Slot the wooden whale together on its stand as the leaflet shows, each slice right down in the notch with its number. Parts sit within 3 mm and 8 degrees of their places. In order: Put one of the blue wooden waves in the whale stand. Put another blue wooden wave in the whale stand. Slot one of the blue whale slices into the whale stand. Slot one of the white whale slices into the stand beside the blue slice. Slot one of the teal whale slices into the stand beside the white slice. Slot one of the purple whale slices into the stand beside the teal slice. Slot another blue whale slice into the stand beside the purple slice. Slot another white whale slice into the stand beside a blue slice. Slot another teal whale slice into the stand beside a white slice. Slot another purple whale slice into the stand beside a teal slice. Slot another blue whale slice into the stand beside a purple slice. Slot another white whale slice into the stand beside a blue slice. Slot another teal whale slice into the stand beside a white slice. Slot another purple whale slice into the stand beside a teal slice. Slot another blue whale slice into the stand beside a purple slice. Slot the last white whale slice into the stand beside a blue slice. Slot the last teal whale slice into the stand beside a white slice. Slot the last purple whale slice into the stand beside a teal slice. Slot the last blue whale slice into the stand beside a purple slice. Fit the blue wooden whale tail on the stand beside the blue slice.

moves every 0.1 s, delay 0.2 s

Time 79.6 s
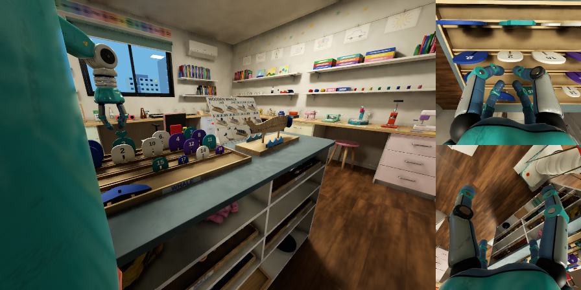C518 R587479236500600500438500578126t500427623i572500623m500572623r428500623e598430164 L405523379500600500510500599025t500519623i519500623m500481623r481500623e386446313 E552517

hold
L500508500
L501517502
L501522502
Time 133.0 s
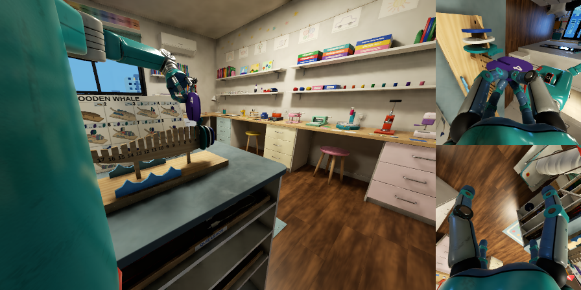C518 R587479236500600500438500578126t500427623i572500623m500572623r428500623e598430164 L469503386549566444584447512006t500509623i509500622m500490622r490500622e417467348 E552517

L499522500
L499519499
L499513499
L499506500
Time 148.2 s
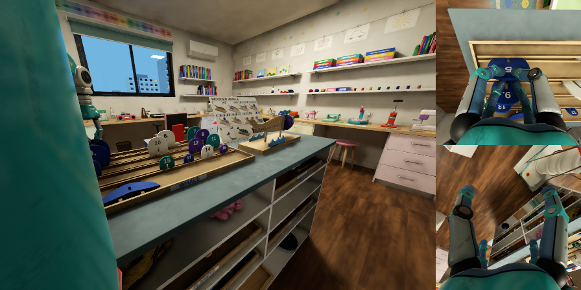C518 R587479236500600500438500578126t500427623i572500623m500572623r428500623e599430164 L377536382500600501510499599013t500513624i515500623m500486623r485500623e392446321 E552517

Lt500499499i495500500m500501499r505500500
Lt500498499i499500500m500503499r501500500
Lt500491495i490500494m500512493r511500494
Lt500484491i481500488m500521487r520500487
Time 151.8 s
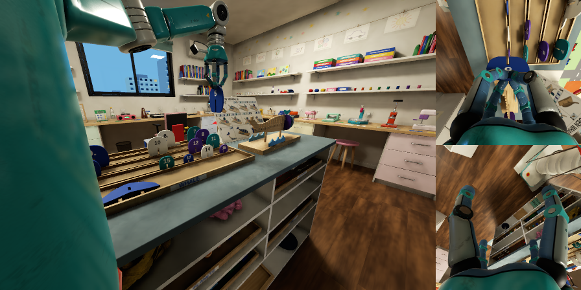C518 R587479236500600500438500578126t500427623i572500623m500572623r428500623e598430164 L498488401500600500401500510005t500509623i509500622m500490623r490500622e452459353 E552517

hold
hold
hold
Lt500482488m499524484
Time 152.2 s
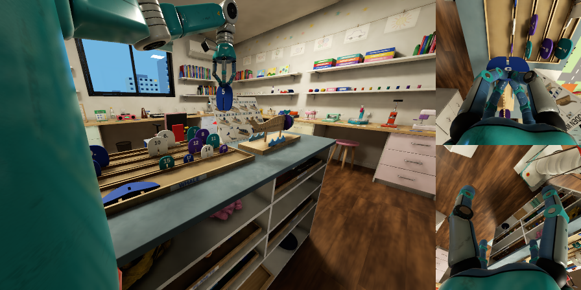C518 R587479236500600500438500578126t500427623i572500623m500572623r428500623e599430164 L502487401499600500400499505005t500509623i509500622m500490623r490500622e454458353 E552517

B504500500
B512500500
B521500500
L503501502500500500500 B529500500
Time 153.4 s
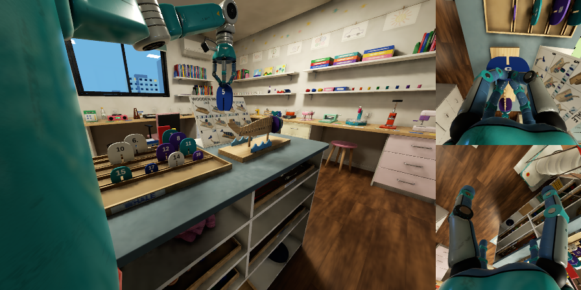C518 R587479236500600500438500578126t500427623i572500623m500572623r428500623e601430166 L502487401500600500400500505005t500508623i509500622m500490623r490500622e457458355 E552517

B570500499
B570500499
B568500499
B565500499
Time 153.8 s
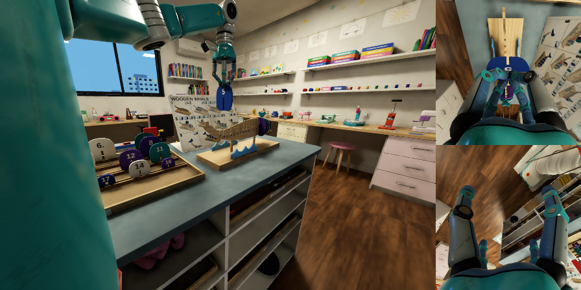C518 R587479236500600500438500578126t500427623i572500623m500572623r428500623e601430166 L502487401500600500400500505005t500508623i509500622m500490623r490500622e457458355 E552517

B560499499
Lm499524484r524500483 B555499499
Lm499524484 B548499501
Lm499524484 B541499503
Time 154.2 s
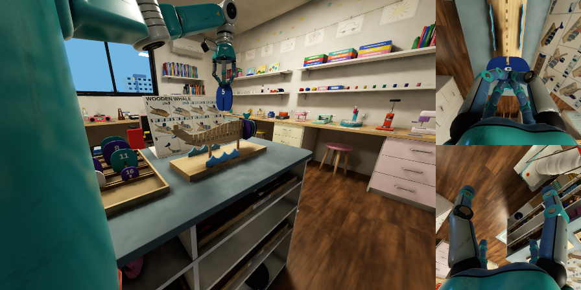C518 R587479236500600500438500578126t500427623i572500623m500572623r428500623e600430165 L502487401500600500400500505005t500508623i509500622m500490623r490500622e456458354 E552517

Lm499524484 B533499503
Lm499524484 B525500503
Lm499524484 B517500503
Lm499524484
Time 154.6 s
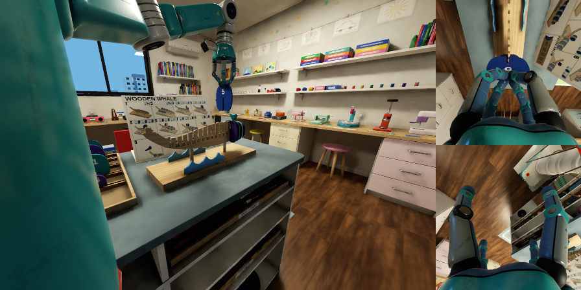C518 R587479236500600500438500578126t500427623i572500623m500572623r428500623e599430165 L502487401500600500400500505005t500508623i509500622m500490623r490500622e454458353 E552517

Lm499524484
Lm499524484
Lm499524484
Lm499524484
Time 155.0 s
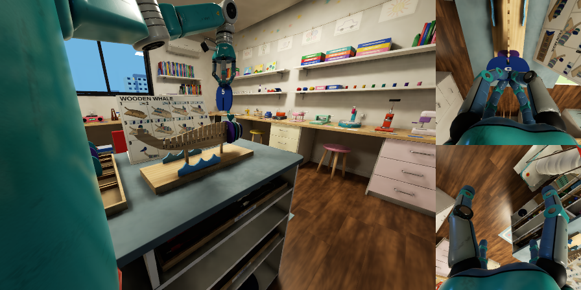C518 R587479236500600500438500578126t500427623i572500623m500572623r428500623e599430164 L502487401500600500400500505005t500508623i509500622m500490623r490500622e454458353 E552517

Lm499524485
Lm498524485
Lm498524484
Lm498524484
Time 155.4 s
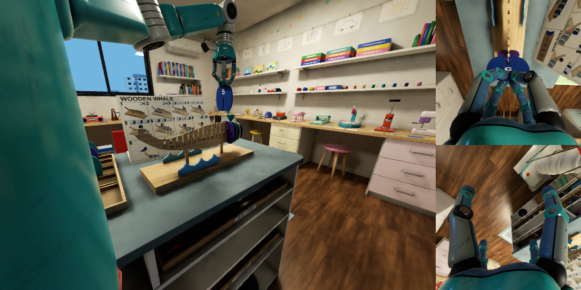C518 R587479236500600500438500578126t500427623i572500623m500572623r428500623e598430164 L502487401500600500400500505005t500508623i509500622m500490623r490500622e454458353 E552517

Lm498524484
Lm498524484
Lm498524484
Lm498524484
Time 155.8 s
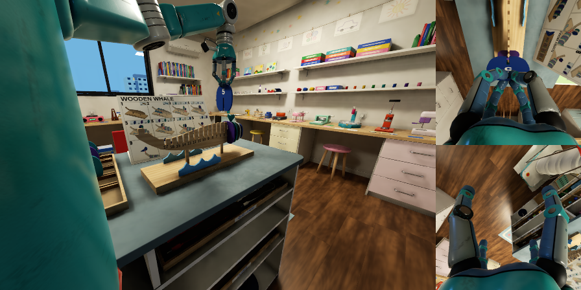C518 R587479236500600500438500578126t500427623i572500623m500572623r428500623e598430164 L502487401500600500400500505005t500508623i509500622m500490623r490500622e454458353 E552517

Lm498524484
Lm498524484
Lm498524484
Lm498524484
Lm498524484
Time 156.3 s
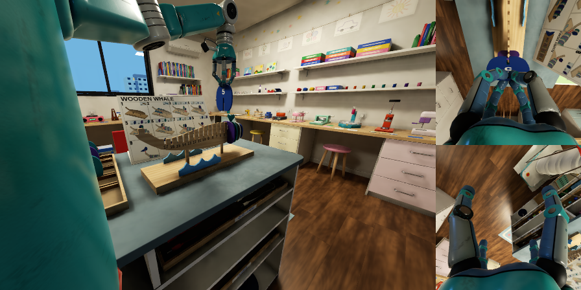C518 R587479236500600500438500578126t500427623i572500623m500572623r428500623e598430164 L502487401500600500400500505005t500508623i509500622m500490623r490500622e454458353 E552517

L499505500m498524484
L499512500501499500500m498524484
L499516500501498500500m498524484
L499518500m498524484
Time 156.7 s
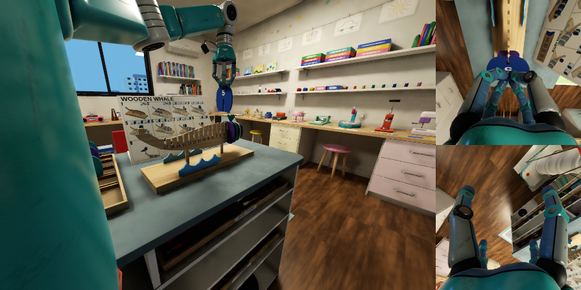C518 R587479236500600500438500578126t500427623i572500623m500572623r428500623e598430164 L502490401500600501400500505005t500508623i509500622m500490623r490500622e453460353 E552517

L500520500501499500500m498524484
L500522499m498524484
L499524499m498524484
L499523499m498524484
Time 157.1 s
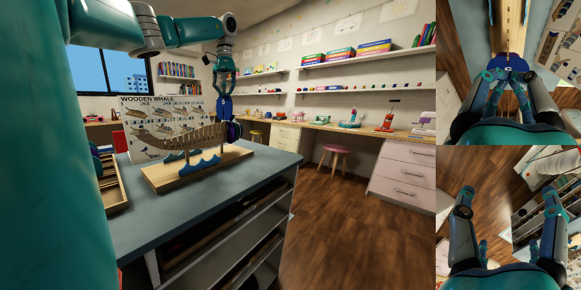C518 R587479236500600500438500578126t500427623i572500623m500572623r428500623e598430164 L502499401499600502400499503005t500508623i509500622m500490623r490500622e450464354 E552517

L499519500m498524484
L499514499m498524484
L499507499m498524484
Lm498524484
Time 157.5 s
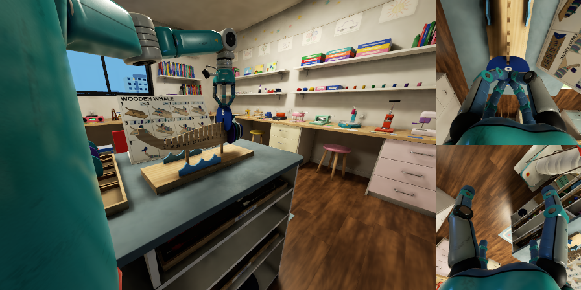C518 R587479236500600500438500578126t500427623i572500623m500572623r428500623e598430164 L502508401499600502400499503005t500508623i509500622m500490623r490500622e448468355 E552517

Lm498524484
Lm498524484
Lm498524484
Lm498524484
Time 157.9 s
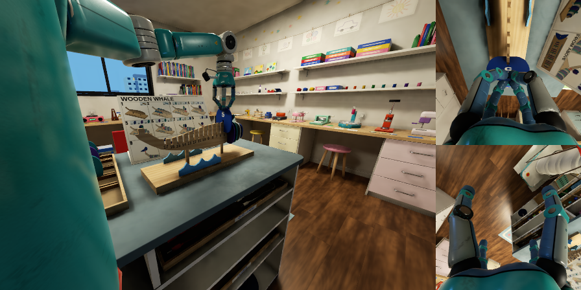C518 R587479236500600500438500578126t500427623i572500623m500572623r428500623e598430164 L502509401499600502400499503005t500508623i509500622m500490623r490500622e447468355 E552517

Lt499483489m498524484
L500500500t499483489m498524484
L500501500t499483489m498524484
L500504500t499482489m498524484
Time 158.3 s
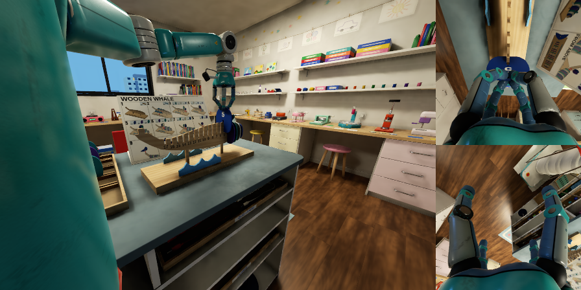C518 R587479236500600500438500578126t500427623i572500623m500572623r428500623e598430164 L502509401500600502400499503005t500508623i509500622m500490623r490500622e448468355 E552517

L500506500t499482489m498524484
L499509499t499483489m498524484
L499512499m498524484
L499515500m498524484
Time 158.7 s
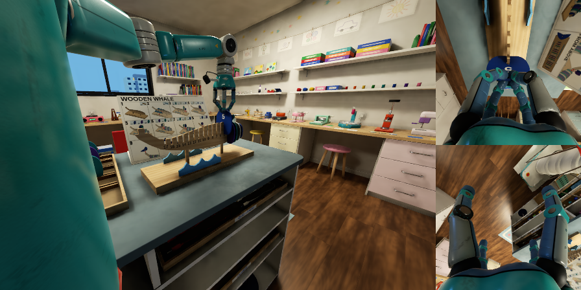C518 R587479236500600500438500578126t500427623i572500623m500572623r428500623e598430164 L502512401499600502400499503005t500508623i509500622m500490623r490500622e447470355 E552517

L499517500m498524484
L500514499m498524484
L500511499m498524484
Lm498524484
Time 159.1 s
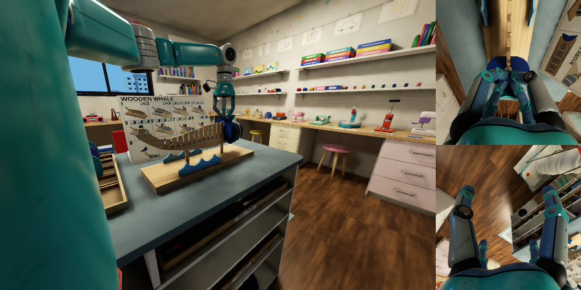C518 R587479236500600500438500578126t500427623i572500623m500572623r428500623e598430164 L502519401499600502400499503005t500508623i509500622m500490623r490500622e446472355 E552517

Lt499482488m498524483
L499499500t499482488m498524483
Lm498524484
Lt499483489m498524484
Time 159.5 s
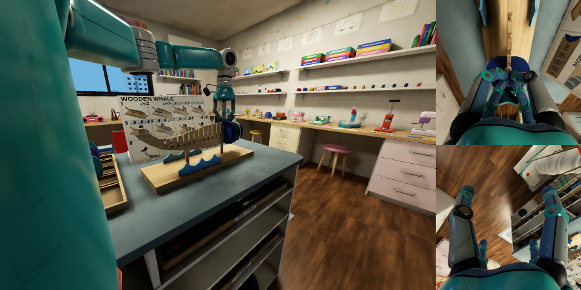C518 R587479236500600500438500578126t500427623i572500623m500572623r428500623e598430164 L502521401499600502400499503005t500508623i509500622m500490623r490500622e446473355 E552517

Lt499483489m498524484
Lt499483489m498524484
Lt499483489m498524484
Lt499483489m498524484
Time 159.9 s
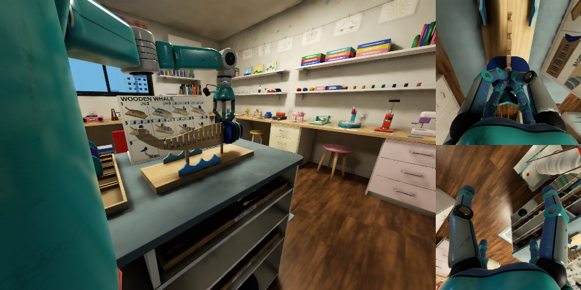C518 R587479236500600500438500578126t500427623i572500623m500572623r428500623e598430164 L502521402499600502400499503005t500508623i509500622m500490623r490500622e446473355 E552517

Lt499483489m498524484
Lt499483489m497524484
Lt499483489m497524484
Lt499483489m497524484
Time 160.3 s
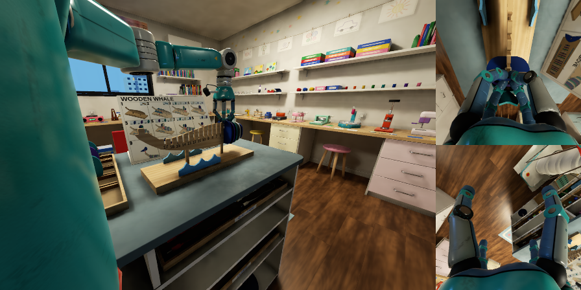C518 R587479236500600500438500578126t500427623i572500623m500572623r428500623e598430164 L502521402499600502400499503005t500508623i509500622m500490623r490500622e446473355 E552517

Lt499483489m497524484
Lt499483489m497524484
Lt499483489m497524484
Lt499483489m497524484
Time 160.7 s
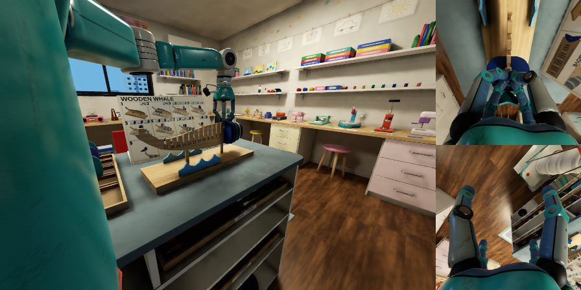C518 R587479236500600500438500578126t500427623i572500623m500572623r428500623e598430164 L502521402499600502400499503005t500508623i509500622m500490623r490500622e446473355 E552517

Lt499483489m497524484
Lt499483488m497524483
Lt500490494i487500493m498514492r514500492
Lt500499499i499500499m500502499r501500499
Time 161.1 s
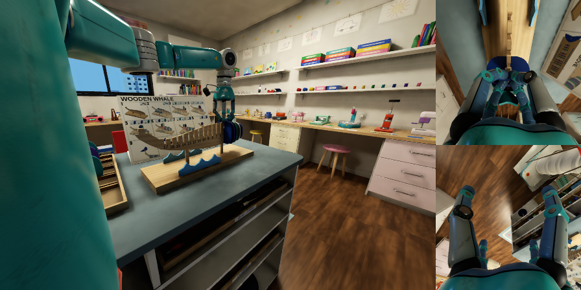C518 R587479236500600500438500578126t500427623i572500623m500572623r428500623e598430164 L502521402499600502400499503005t500508623i509500622m500490623r490500622e446473355 E552517

Lt500501500i501500500m500499500r499500500
Lt500502500i502500500m500498500r498500500
L499498499t500503500i503500500m500497500r497500500
Lt500508500i507500500m500493500r493500500
